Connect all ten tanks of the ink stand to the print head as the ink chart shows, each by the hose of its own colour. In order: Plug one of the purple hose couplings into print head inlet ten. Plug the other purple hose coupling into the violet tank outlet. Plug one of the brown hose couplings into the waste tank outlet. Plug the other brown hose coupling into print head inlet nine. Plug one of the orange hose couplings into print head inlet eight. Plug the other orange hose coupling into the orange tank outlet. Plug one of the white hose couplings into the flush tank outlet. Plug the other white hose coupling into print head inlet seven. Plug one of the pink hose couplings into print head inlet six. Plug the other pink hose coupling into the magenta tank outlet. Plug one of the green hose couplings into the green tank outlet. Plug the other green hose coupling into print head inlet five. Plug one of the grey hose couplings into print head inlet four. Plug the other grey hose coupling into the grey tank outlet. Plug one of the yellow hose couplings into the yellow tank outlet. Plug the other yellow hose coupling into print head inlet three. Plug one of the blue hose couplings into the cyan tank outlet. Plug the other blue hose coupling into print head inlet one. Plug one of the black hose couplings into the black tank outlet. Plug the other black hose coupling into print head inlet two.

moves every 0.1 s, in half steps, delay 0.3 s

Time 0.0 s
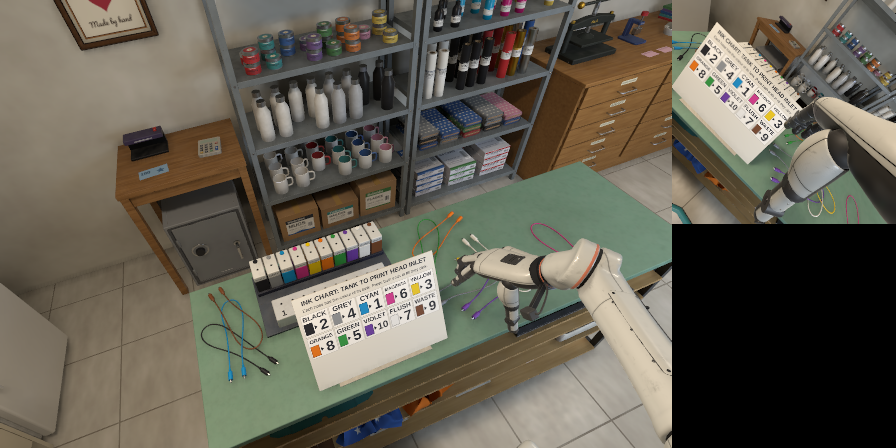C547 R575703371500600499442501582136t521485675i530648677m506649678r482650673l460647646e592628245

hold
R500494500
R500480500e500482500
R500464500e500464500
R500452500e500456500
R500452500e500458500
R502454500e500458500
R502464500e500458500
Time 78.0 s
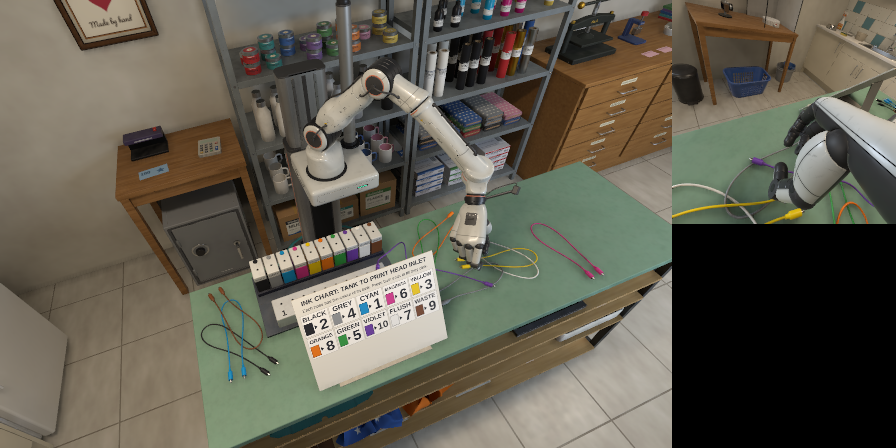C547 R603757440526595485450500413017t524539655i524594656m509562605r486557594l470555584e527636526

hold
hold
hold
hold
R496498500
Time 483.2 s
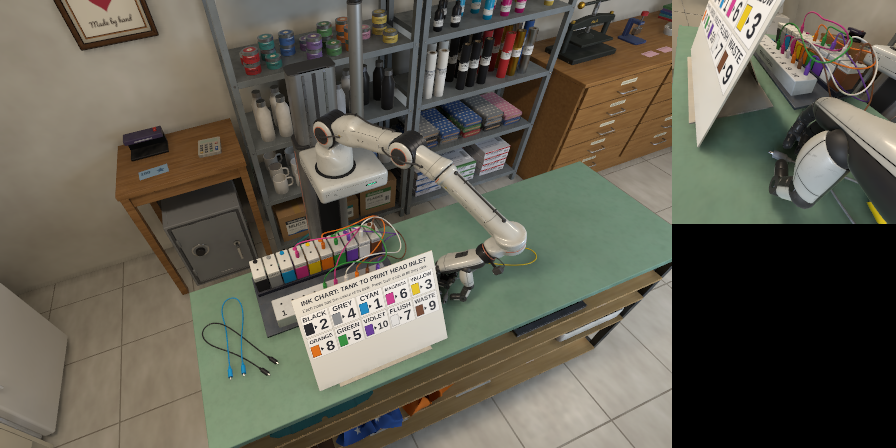C547 R573779422484593466409500541010t525544654i525589656m509562605r486557594l470555584e545684502

hold
hold
R497500501t500504500i501497500
R497502501t500506500i501495500
Ri501494500
Ri500494500
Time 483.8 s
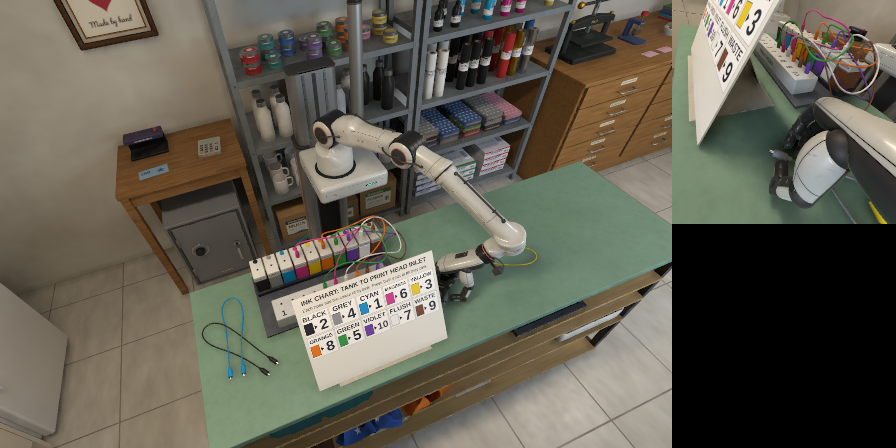C547 R573779422485593466409500541011t524543655i525590657m509562605r486557594l470555584e545684502

Rt500502500i500495500
Rt500502500i501494500
Rt500503500i501494500
Rt500499499i500499499
Rt501508496i501492495m500500498r500500498l500500498
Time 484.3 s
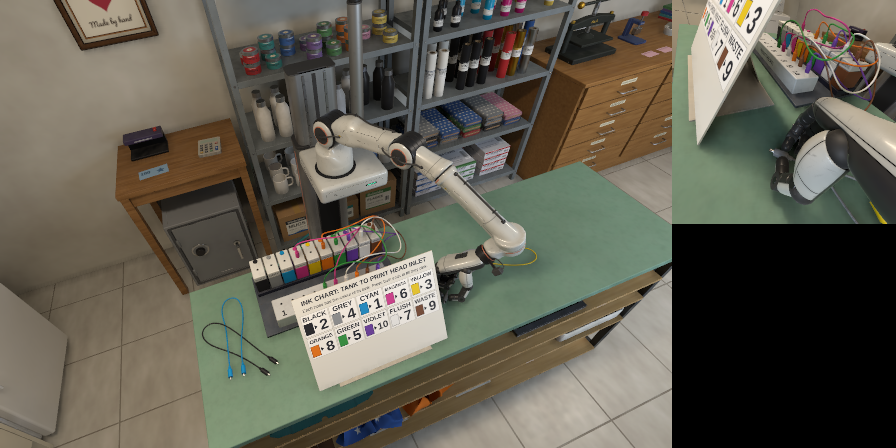C547 R573780422485593466409500541001t525549655i525583657m509562605r486557594l470555584e545684502

R497500501t502517490i503484489m500499495r500500496l501500496
Rt503523487i504479486r500500496l501501496
Rt503522488i504480487m500500495r500500496l501501496
Rt503523488i505479487m500500495r500500496l501501496
Rt502519491i502482490r500501496
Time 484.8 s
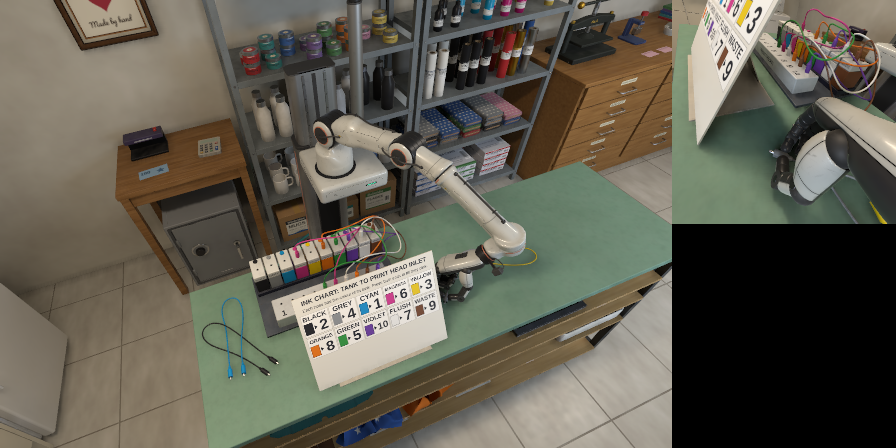C547 R573780421485593466409500541000t525551654i526579656m509561603r486557592l470555583e545684502

Rt501515493i502485492m500500496r500501496l501501497
Rt501510496i502489495m500500496r500501496l500501497
Rt501509496i500491495
Rt501503499i501497499m500500501r500500501l500499500
Rt501500500i501500500m500500503l500499502
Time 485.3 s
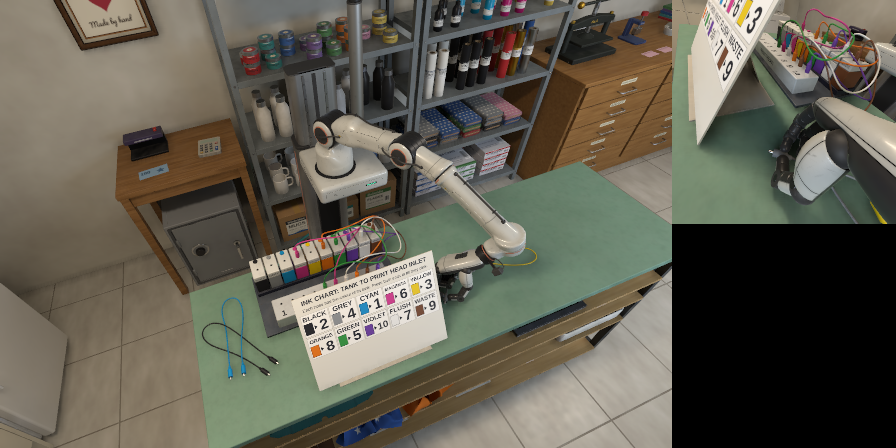C547 R573780422485593466409500541000t525552654i528579656m509561596r486558585l470557577e545684502

Rt500499500i501501500
Rt500498500i501502500r500500501
Rt500497500i501503500
Rt500495500i500507500m500500501r500500501l501500501
Rt500488501i498512500m500500505r500500503l501499503
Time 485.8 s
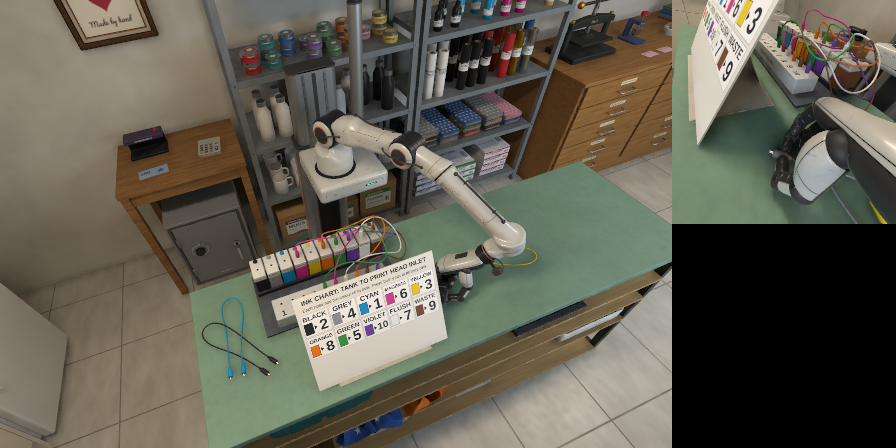C547 R573780422485593466409500541000t525551655i528580657m509561596r486558585l469557577e545684502

Rt499488501i497513500m499500507r500499506l501499506
Rt499493500i497509500m499501507r500500506
Rt499497500i498504500r500500503
Rm500501502r499500503l500500502
Ri499500500m500500501
